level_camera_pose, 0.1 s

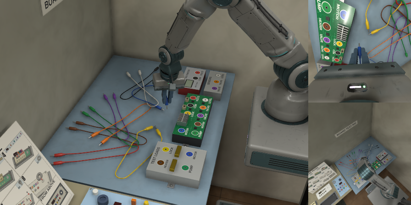R 61 885 1246, -3 99 15, -98 0 -18, 10. Base. Camera 1008, 1 58 81, 100 -1 0
R515721562497599515402500482010 B500500500

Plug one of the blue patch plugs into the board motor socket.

R518721555497595530401500490000
